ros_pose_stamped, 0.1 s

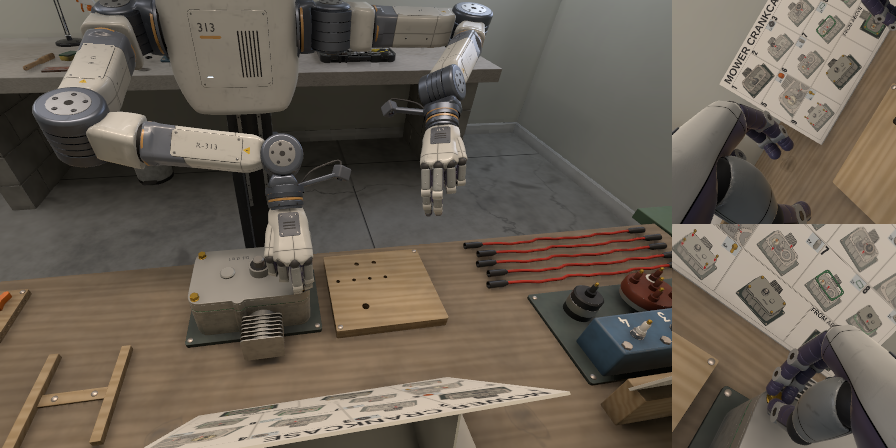R 560 101 117, 5 1 -100, 100 0 5, 0, tips 15 39 123, 24 55 125, 6 54 124, -10 40 60, -21 41 54. L 489 360 219, 32 10 -94, -86 44 -25, 50, tips 15 -15 124, 24 -79 126, 6 -79 125, -10 -40 66, -21 -39 60. Base. Camera 991 80 604, -76 14 -63, 16 99 3
right_pose: {position: {x: 0.5599, y: 0.1012, z: 0.1166}, orientation: {x: 0.707, y: 0.707, z: 0.020, w: 0.014}}
right_gripper: {position: 0.0000}
right_thumb: {thumb_x: 0.0153, thumb_y: 0.0394, thumb_z: 0.1229}
right_index: {index_x: 0.0236, index_y: 0.0546, index_z: 0.1249}
right_middle: {middle_x: 0.0061, middle_y: 0.0538, middle_z: 0.1240}
right_ring: {ring_x: -0.0097, ring_y: 0.0403, ring_z: 0.0596}
right_little: {little_x: -0.0212, little_y: 0.0406, little_z: 0.0543}
left_pose: {position: {x: 0.4886, y: 0.3601, z: 0.2186}, orientation: {x: -0.529, y: 0.831, z: -0.045, w: 0.165}}
left_gripper: {position: 0.0497}
left_thumb: {thumb_x: 0.0146, thumb_y: -0.0146, thumb_z: 0.1244}
left_index: {index_x: 0.0235, index_y: -0.0793, index_z: 0.1256}
left_middle: {middle_x: 0.0061, middle_y: -0.0793, middle_z: 0.1254}
left_ring: {ring_x: -0.0096, ring_y: -0.0404, ring_z: 0.0660}
left_little: {little_x: -0.0213, little_y: -0.0392, little_z: 0.0595}
base: {forward: 0.0000, left: 0.0000, turn_left: 0.000}

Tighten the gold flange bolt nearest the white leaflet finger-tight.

right_pose: {position: {x: 0.5620, y: 0.1028, z: 0.1115}, orientation: {x: 0.843, y: 0.538, z: 0.016, w: 0.023}}
right_thumb: {thumb_x: 0.0158, thumb_y: 0.0421, thumb_z: 0.1219}
right_index: {index_x: 0.0226, index_y: 0.0530, index_z: 0.1240}
right_middle: {middle_x: 0.0061, middle_y: 0.0522, middle_z: 0.1231}
right_ring: {ring_x: -0.0098, ring_y: 0.0408, ring_z: 0.0578}
right_little: {little_x: -0.0209, little_y: 0.0406, little_z: 0.0532}
left_pose: {position: {x: 0.4905, y: 0.3609, z: 0.2174}, orientation: {x: -0.529, y: 0.831, z: -0.045, w: 0.164}}
left_gripper: {position: 0.0498}
left_thumb: {thumb_x: 0.0146, thumb_y: -0.0147, thumb_z: 0.1244}
left_index: {index_x: 0.0235, index_y: -0.0795, index_z: 0.1256}
left_middle: {middle_x: 0.0060, middle_y: -0.0798, middle_z: 0.1253}
left_ring: {ring_x: -0.0099, ring_y: -0.0401, ring_z: 0.0654}
left_little: {little_x: -0.0211, little_y: -0.0390, little_z: 0.0595}
base: {forward: 0.0000, left: 0.0001, turn_left: 0.000}
